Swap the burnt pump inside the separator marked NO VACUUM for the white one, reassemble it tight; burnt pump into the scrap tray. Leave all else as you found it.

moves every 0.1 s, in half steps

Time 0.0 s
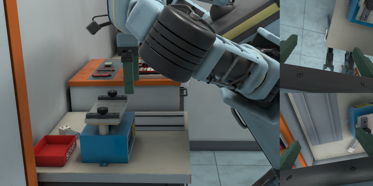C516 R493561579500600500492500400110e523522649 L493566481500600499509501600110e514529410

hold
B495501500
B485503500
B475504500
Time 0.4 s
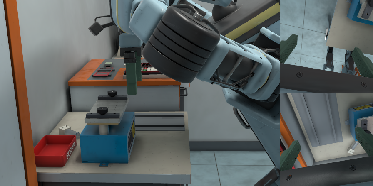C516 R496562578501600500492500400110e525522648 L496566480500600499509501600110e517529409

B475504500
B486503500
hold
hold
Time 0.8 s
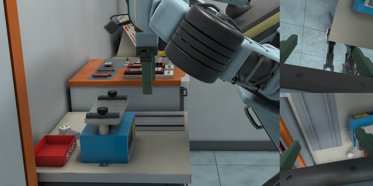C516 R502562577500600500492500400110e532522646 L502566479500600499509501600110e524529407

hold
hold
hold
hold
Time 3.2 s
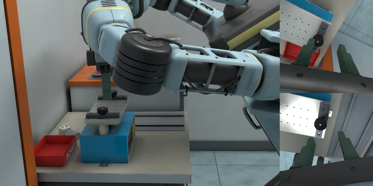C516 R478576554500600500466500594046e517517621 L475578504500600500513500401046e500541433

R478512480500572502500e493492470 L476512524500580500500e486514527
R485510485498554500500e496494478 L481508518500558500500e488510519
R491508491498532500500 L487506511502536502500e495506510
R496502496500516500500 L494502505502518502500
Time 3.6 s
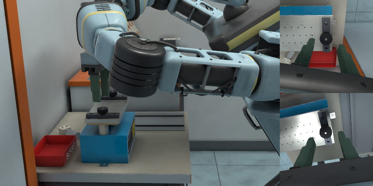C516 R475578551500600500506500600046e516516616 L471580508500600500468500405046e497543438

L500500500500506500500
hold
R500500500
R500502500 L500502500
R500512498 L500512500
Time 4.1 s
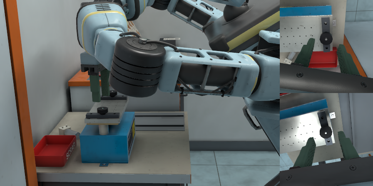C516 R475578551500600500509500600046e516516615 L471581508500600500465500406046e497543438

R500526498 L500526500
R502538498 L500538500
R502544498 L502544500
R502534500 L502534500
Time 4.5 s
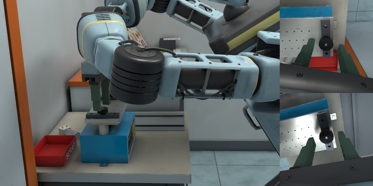C516 R475586550500600500509500600046e514519615 L471588508500600500465500406046e497547437

R500518500 L500518500
R500506500 L500508500
R500502500
hold
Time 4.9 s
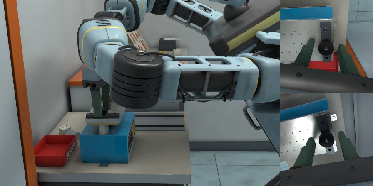C516 R475588550500600500509500600046e514520615 L472591508500600500465500406046e497549437

R500500500500500500460 L500498500500500500460
R500500500500500500460 L500498500500500500460
R500500500500500500460 L500500500500500500462
hold
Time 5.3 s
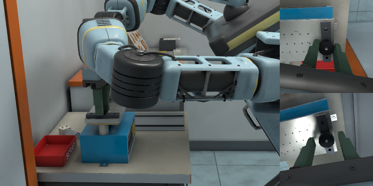C516 R475588550500600500509500600046e514520615 L472591508500600500465500406028e497549437

hold
hold
R500500500500500500461
hold
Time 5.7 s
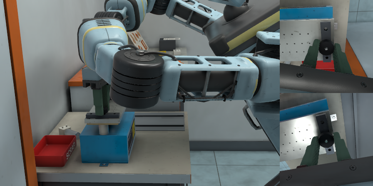C516 R475588550500600500509500600029e514520615 L472591508500600500465500406028e497549437

hold
hold
R500500498500468500500 L500500500500468500500
R500500498500434500500 L500500500500434500500e502492498
R500500498500410500500 L500500500500410500500
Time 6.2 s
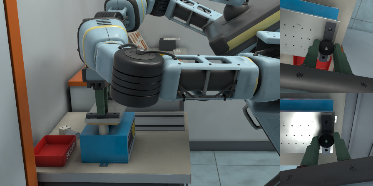C516 R475588550500600500477500597029e513521616 L472591508500600500497500400028e497548437

R500500498500394500500 L500500500500394500500
R500500498500388500500e495520510 L500500500500388498500e500490500
R500500498500386500500 L500500500500388498500
R500500498500386500500 L500500500500386498500
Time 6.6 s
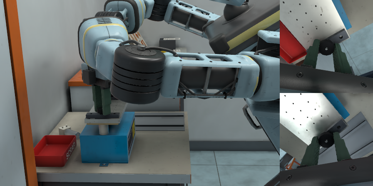C516 R475588550500600500412500548029e512526618 L472591508500600500572501431028e497546436

R500500498500386500500 L500500500498386498500e500490500
R500500498500386500500 L500500500500386498500
R500500496502386500500e494516499 L500500500500388498500e504488502
R500500496502384500500 L500500500500386498500
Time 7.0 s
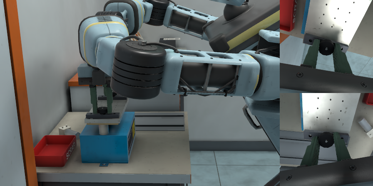C516 R475588551500600500406500465029e510531619 L472590508499600500600501509028e498544436

R502500496500382500500 L500500500500382498500
R502498496500382498500e494518503 L500500500500380498500e504488502
R502498496500380498500 L500500500502380498500
R502498496500380498500 L500500500502382498500
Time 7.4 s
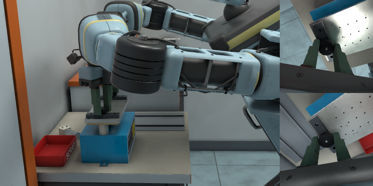C516 R475588551500600500469500405029e509535620 L472590508500600499555501583028e498542437

R502498496502382498500e496512498 L500500500502382498500e504486500
R502498496502392500500 L500500500500392500500
R502498496502410500510 L500500500500410500510
R500498496502460500508 L500500500500462500500
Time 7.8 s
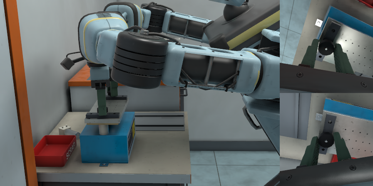C516 R475588550500600500538500408036e508538620 L472590508500600500487500599037e499540437

R500500496500524500500 L500500498500524500500
R500500500500574500500e504486500 L500500498500574500500e500506496
R500500502500602500500 L500500500500604500500
R500500502500616500500 L500498500500616502500e498510500
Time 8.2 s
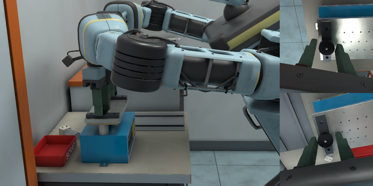C516 R475588550500600500481500402037e509536619 L472590508500600500545500589038e498541436

R500500500498620500500 L500500500502618502500
R500500500498618500500e506480499 L500500500500618500500e496508500
R500500500500618500500 L500500500500618500500
R502500500500618500500 L500500500500618502500
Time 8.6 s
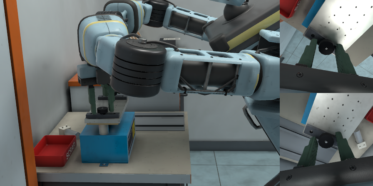C516 R475588550500600500411500454037e510532619 L472590508500600500598500522038e498543437

R500500500500616500500e506480497 L500502500500616502500e500508500
R500500500498614500500 L500500500500614502500
R500500502498612500500 L500500500500612500500
R500500502500612500500e507476493 L500502500500612500500e496508502
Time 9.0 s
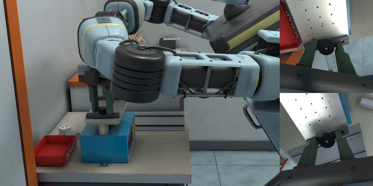C516 R475588550500600499404500527037e511529619 L472590508500600500586500449038e497546437

R500500500500614500500 L500500500500614502500
R500500500500612502500 L500498500500614502500
R500500500500612500500e507476489 L500500500500614500500e500504500
R500500500500608500500 L500500500500608500500
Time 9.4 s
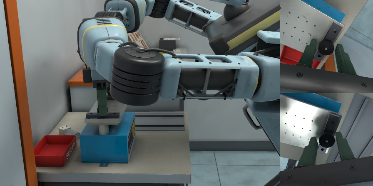C516 R475588550500600500466500594037e513523617 L472590508500600500507500400038e497547437

R500498500500594500500 L500500500500592502500
R500500500500562500463 L500500500500562500463
R498500500500502500500 L500500500500502500500
R500500500500444500500 L500500500500444500500e502490498
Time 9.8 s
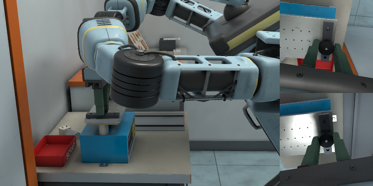C516 R475588550500600500490500600027e513521616 L472590508500600500484500401029e497549437

R500500498500408500500 L500500500500408500500
R500500498500392500500e493522509 L500500500500392500500
R500500498500386500500 L500500500500388498500
R500500498500386500500 L500500500500388498500e500488500
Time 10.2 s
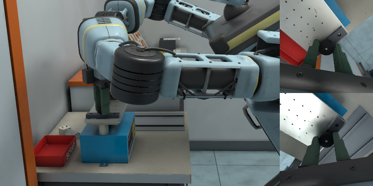C516 R475588550500600500422500562027e512526618 L472590508500600500559500419028e497547437

R500500498500386500500e492522505 L500500500500386498500
R500500498500384500500 L500500500500386498500
R500500496500382500500e494518503 L500500500500384498500
R500500496502382500500 L500500500500382498500
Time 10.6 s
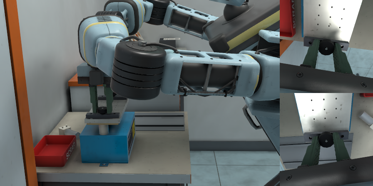C516 R475588551500600500400500492027e511530619 L472590508500600500598500482028e498545436

R500500496502380500500 L500500500500382498500
R502500496502378498500 L500500500500380498500e502484502
R502500496502380498500 L500500500500380498500
R502500496502380498500 L500500500500382496500
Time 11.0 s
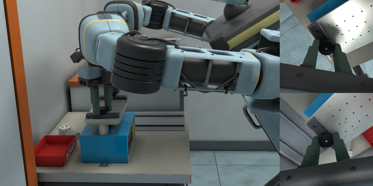C516 R475588551500600500453500411027e509535620 L472590508499600500568501574028e498542436

R502500496502380498500e496514498 L500500500502382496500
R502500496502382498500 L500500500502382498500
R502500496502396500500 L500500500502398500500e504488498
R502500496502416500500 L500500500502418500500
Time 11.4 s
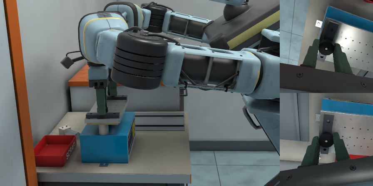C516 R475588551500600500532500405027e508538620 L472590508500600499494501600028e499540437

R502500496502450500500 L500500500502452500500
hold
hold
R500500500500500500500 L500500500502500500500
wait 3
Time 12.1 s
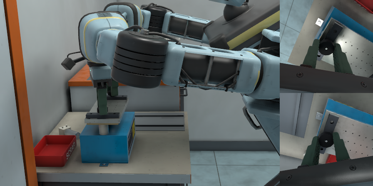C516 R475588551500600500545499411027e508539620 L472590508500600499480501598028e499539437

R500500498500530500510 L500500500502530500510
R502500496500564500500 L500500500502566500509
R502500498500592500500 L500500498502592500500e498508500
R500500500500608500500 L498500500500608500500
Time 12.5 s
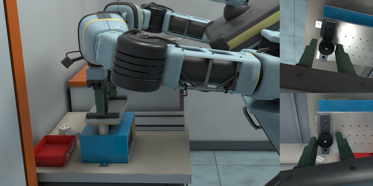C516 R475588550500600500504500400037e508538620 L472590508500600500522500598037e498541436

R500500500500616500500e504480496 L500500500500618502500
R500500500500620500500 L500502500500620502500
R500498500498620500500 L500498500500618500500e498506502
R500500502498618500500 L500500500500618500500
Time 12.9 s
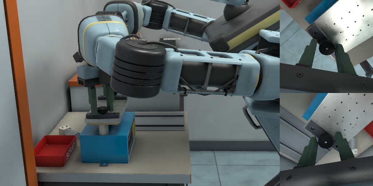C516 R475588550500600500425500434037e509534619 L472590508500600500590500544037e498544437

R498500502500616500500e506480497 L500500500500616502500
R500500500500614500500 L500502500500616502500
R500498500500614502500 L500500500500614500500e498506500
R500500500498614500500 L500500500500612500500
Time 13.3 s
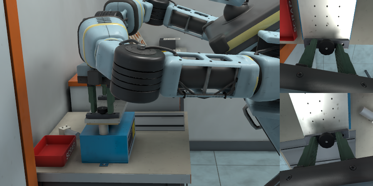C516 R475588550500600500401500514037e510530619 L471590508500600500592500460037e497546437

R500500500498614500500e508476495 L500500500500612500500
R500500500500614500500 L500500500500614500500e500506498
R500500500500612500500 L500500500502614502500
R500500500500612500500 L500500500502612502500
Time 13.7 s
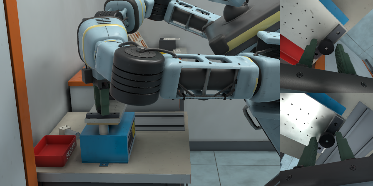C516 R475588550500600500437500578037e512526618 L471590508500600500540500408037e497548437

R500500500500602500500 L500500500500604502500e500504500
R500500500500586500463 L500500500500588500463
R500500500500538502500 L500500500500538500500
R500502502500476500500 L500502500500474500500
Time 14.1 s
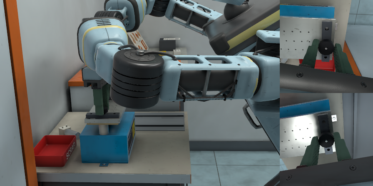C516 R475588550500600500501500600029e513522617 L472590508500600500473500404029e497549437

R502502498500426500500 L500500500500426500500e504474496
R502500498500396500500e495520507 L500500500498396500500e506462497
R500500498500382498500 L500500500498384498500
R500500498500378500500 L500500500500382498500e502484502
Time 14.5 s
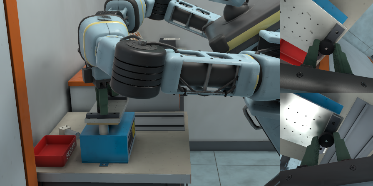C516 R475588550500600500446500584029e512526618 L472590508500600500531500405028e498544436

R500500500500378500500 L500500500500380498500
R500500500500380500500 L500500500500382498500
R500500500502380500500e494518503 L500500500500380498500e504488500
R500500500502380500500 L500500500500380498500
